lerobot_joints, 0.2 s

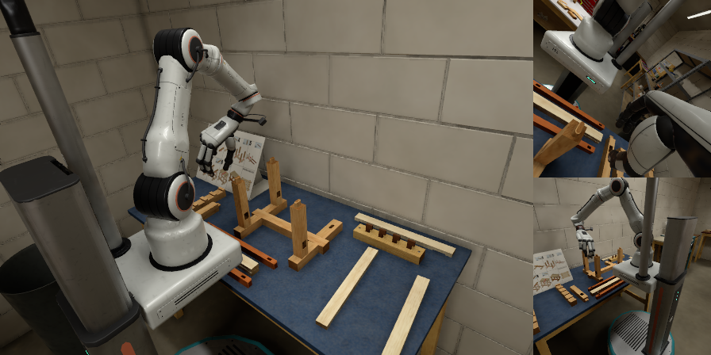R joints -22 24 102 -117 -112 54, 392 243 272, -12 17 -98, -99 10 14, 48, tips 22 32 176, 34 101 178, 9 101 178, -14 57 94, -31 55 84. Torso joints 588. Base. Camera -234 -681 804, 60 64 -47, 69 -72 -10
{"j1.pos": -22.5, "j2.pos": 24.4, "j3.pos": 102.0, "j4.pos": -116.6, "j5.pos": -112.3, "j6.pos": 54.1, "grip.pos": 35, "thumb_x.pos": 21.5, "thumb_y.pos": 31.7, "thumb_z.pos": 176.3, "index_x.pos": 34.0, "index_y.pos": 100.7, "index_z.pos": 177.8, "middle_x.pos": 9.5, "middle_y.pos": 101.1, "middle_z.pos": 177.8, "ring_x.pos": -13.8, "ring_y.pos": 56.9, "ring_z.pos": 93.9, "little_x.pos": -30.6, "little_y.pos": 55.2, "little_z.pos": 84.4, "t1.pos": 588.4, "forward.pos": 0.0, "left.pos": 0.0, "turn_left.pos": 0.0}

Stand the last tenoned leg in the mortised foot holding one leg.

{"j1.pos": -25.3, "j2.pos": 26.4, "j3.pos": 100.6, "j4.pos": -118.4, "j5.pos": -113.4, "j6.pos": 48.5, "grip.pos": 35, "thumb_x.pos": 21.7, "thumb_y.pos": 30.8, "thumb_z.pos": 176.3, "index_x.pos": 33.9, "index_y.pos": 101.3, "index_z.pos": 177.8, "middle_x.pos": 9.4, "middle_y.pos": 101.7, "middle_z.pos": 177.9, "ring_x.pos": -13.9, "ring_y.pos": 56.9, "ring_z.pos": 93.9, "little_x.pos": -30.3, "little_y.pos": 55.1, "little_z.pos": 84.4, "t1.pos": 588.4, "forward.pos": 0.0, "left.pos": 0.0, "turn_left.pos": 0.0}
